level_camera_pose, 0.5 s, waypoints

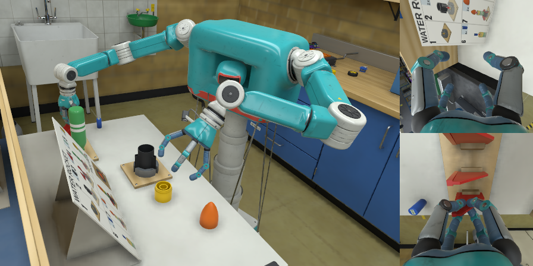R -494 678 1243, -1 100 -1, -97 -1 24, 6, tips 0 -10 123, 10 0 124, 0 10 124, -10 0 124. L -15 463 668, -53 77 -35, 7 45 89, 82, tips 0 48 123, 47 0 123, 0 -48 123, -47 0 123. Base. Camera 1512, 4 48 87, 100 -9 0
R376670561499600499403499524006t500500500i500500500m500500500r500500500 L496616417447577465507545589082t500500500i500500500m500500500r500500500 B500500500

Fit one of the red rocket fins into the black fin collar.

R378659560499600499403499523000t500517489i476500483m500476483r523500483 Lt500501500i501500500
